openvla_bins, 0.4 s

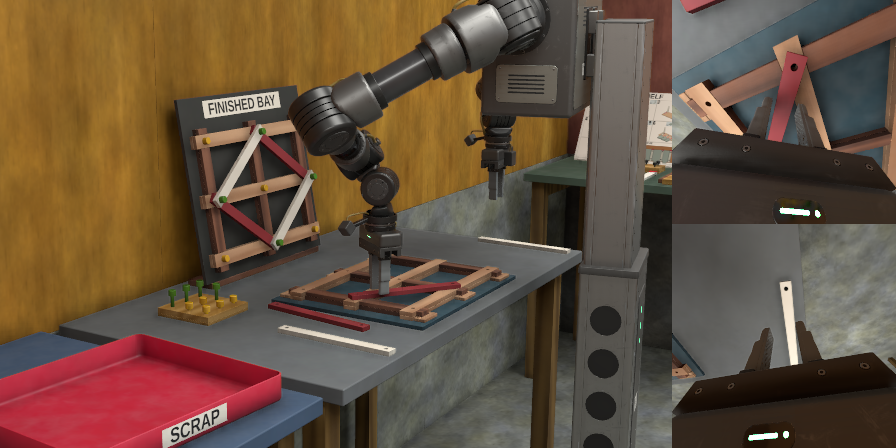R 414 -78 2740, 0 98 21, 48 -19 86, 33. L 90 128 2188, 0 98 21, -37 -19 91, 33. Base. Camera 1432, 0 -98 -21

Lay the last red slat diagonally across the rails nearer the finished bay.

128 128 128 128 128 128 76 104 105 118 128 166 136 77 128 128 128
